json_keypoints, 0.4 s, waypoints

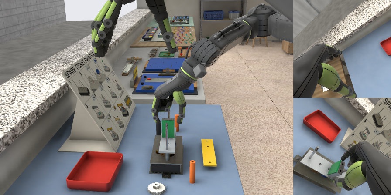R 498 -290 126, 0 0 -100, 100 -5 0, 31, tips 15 15 124, 15 78 126, 6 44 74, -10 40 66, -22 39 59. L 551 66 410, 0 0 -100, -100 0 0, 96, tips 15 12 123, 21 -106 124, 4 -106 125, -13 -107 122, -28 -104 102. Base. Camera 503 619 513, 6 -94 -33, -100 -5 -3
{"right": {"points": [498.6, -289.8, 245.7, 472.7, -288.5, 125.7, 523.8, -291.2, 125.6], "thumb": [15.3, 14.9, 124.4], "index": [14.7, 78.3, 125.8], "middle": [6.3, 43.9, 73.8], "ring": [-10.0, 40.0, 65.7], "little": [-21.6, 38.8, 59.2]}, "left": {"points": [551.3, 66.0, 529.7, 493.0, 66.3, 409.8, 609.0, 66.3, 409.5], "thumb": [15.1, 12.0, 123.1], "index": [21.1, -105.7, 124.2], "middle": [4.0, -106.2, 125.3], "ring": [-12.6, -106.9, 121.5], "little": [-28.2, -104.4, 102.2]}, "base": [0.0, 0.0, 0.000]}

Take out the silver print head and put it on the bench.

{"right": {"points": [499.0, -290.1, 240.2, 473.8, -288.8, 120.3, 523.6, -291.4, 120.2], "thumb": [14.9, 17.5, 124.4], "index": [14.7, 75.2, 125.9], "middle": [6.3, 44.1, 73.7], "ring": [-10.0, 40.7, 65.2], "little": [-21.3, 38.7, 59.2]}, "left": {"points": [551.2, 66.2, 529.8, 492.8, 66.3, 409.9, 608.8, 66.3, 409.6]}, "base": [-0.1, 0.0, 0.000]}
